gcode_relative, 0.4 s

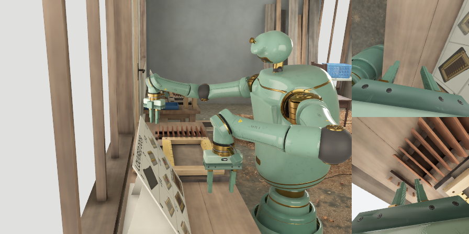R 612 -366 89, -1 1 -100, -81 58 1, 24. L 399 362 84, 0 0 -100, 100 1 0, 56. Base. Camera 598 1220 553, -6 -96 -27, -100 6 2

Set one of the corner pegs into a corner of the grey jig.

T1 G91 G1 X39.9 Y-38.1 Z-9.5 A0.1 B0.1 C13.8 S23.6
